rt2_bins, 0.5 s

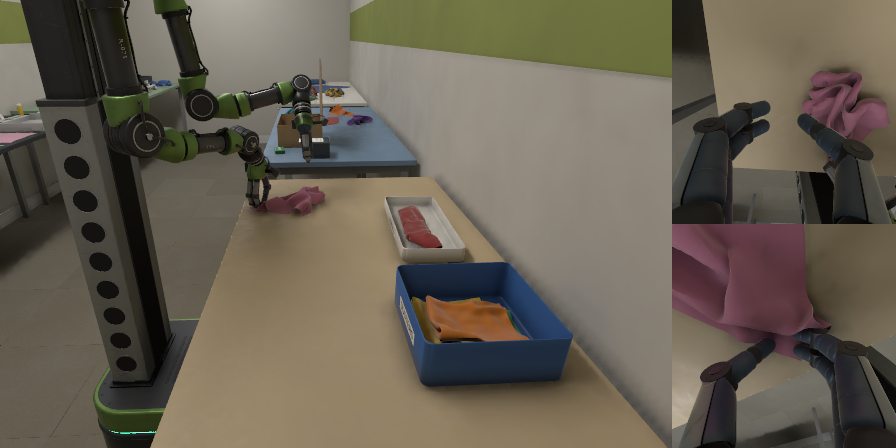R 312 116 17, 0 0 -100, -42 -91 0, 18, tips 0 -18 145, 12 17 146, -12 17 146. L 469 272 131, 8 0 -100, 0 -100 0, 30, tips 0 24 146, 12 -23 147, -12 -23 147. Base. Camera 497 -1219 524, 4 91 -40, 100 -5 0

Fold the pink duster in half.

0 130 131 128 128 128 128 241 128 133 128 128 123 128 128 123 128 128 128 128 128 128 128 195 128 128 128 128 128 128 128 128 128 128 128 128
